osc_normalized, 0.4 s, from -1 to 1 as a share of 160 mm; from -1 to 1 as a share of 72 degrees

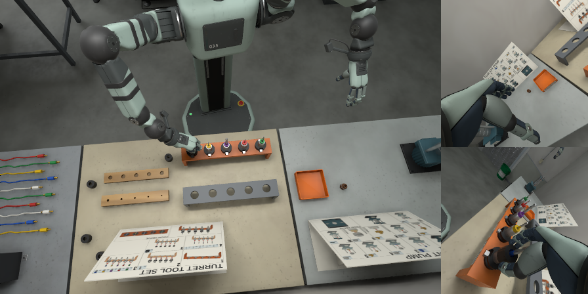R 429 -205 149, 1 0 -100, 35 94 0, 36, tips 13 15 104, 20 64 105, 5 64 105, -8 34 55. L 429 345 355, 0 0 -100, -100 0 0, 81, tips 13 10 103, 18 -89 104, 3 -89 105, -11 -90 102. Base. Camera 785 -162 1087, -33 7 -94, 23 97 0

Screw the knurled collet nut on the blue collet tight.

[0.003, -0.006, -0.002, -0.003, 0.004, 0.625, 0.09, 0.000, 0.000, 0.000, 0.000, 0.000, 0.000, 0.000, 0.000, 0.000, 0.000, 0.000, 0.000, 0.000, 0.000, 0.000, 0.000, 0.000, 0.000, -1.00, 0.000, 0.000, 0.000, 0.000, 0.000, 0.000, 0.000, 0.000, 0.000, 0.000, 0.000, 0.000, 0.000, 0.000, 0.000]
